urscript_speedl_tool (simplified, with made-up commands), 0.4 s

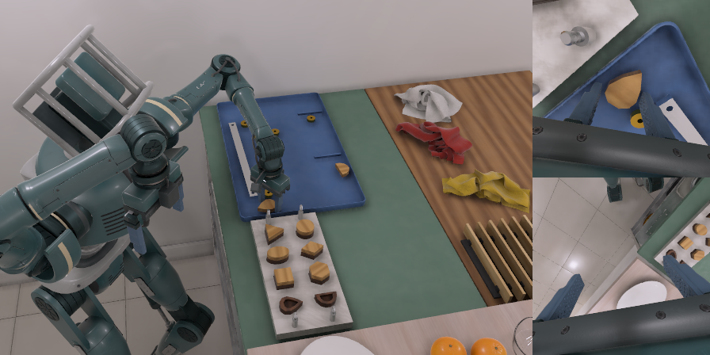R -195 796 728, 0 100 0, 47 0 88, 110. L 16 1209 1196, 0 100 0, -76 0 65, 53. Base. Camera 1239, 0 68 73, 100 0 0

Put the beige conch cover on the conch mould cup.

right: speedl(in_tool([0.000, 0.000, 0.000, 0.00, 0.00, 0.00]), a=5)
right: rq_move(0)
left: speedl(in_tool([0.000, 0.000, 0.010, 0.00, 0.00, 0.00]), a=5)
left: rq_move(133)
set_base([0.000, 0.000, 0.000])
